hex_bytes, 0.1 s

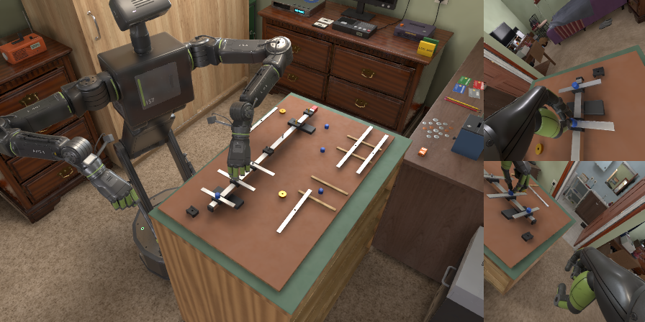R -383 915 757, 0 100 1, 89 0 -46, 15, tips 18 26 107, 17 68 107, 6 43 74, -10 40 66, -21 39 60. L -48 964 921, 0 100 0, 13 0 99, 2, tips 15 -37 124, 23 -54 126, 6 -55 125, -10 -40 66, -21 -39 59. Base. Camera 1926, -2 70 72, 100 3 0

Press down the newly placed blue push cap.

800800800800800800D758008008008008008008008008008008008008008008008027FF810800800800FFF8017F080080180D801800800800800800800800800800800800800
